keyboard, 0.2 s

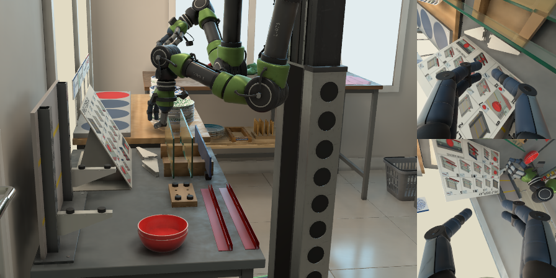R -166 225 2028, -44 53 -72, 69 -31 -65, 52, tips 0 -35 145, 12 34 147, -12 34 147. L -167 433 1719, -30 79 53, 37 61 -70, 16, tips 0 17 146, 12 -16 147, -12 -16 147. Base. Camera 591, 1 28 96, 100 -2 0

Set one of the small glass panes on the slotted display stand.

L> d7 r6 w18 i4 q7 l2 x1
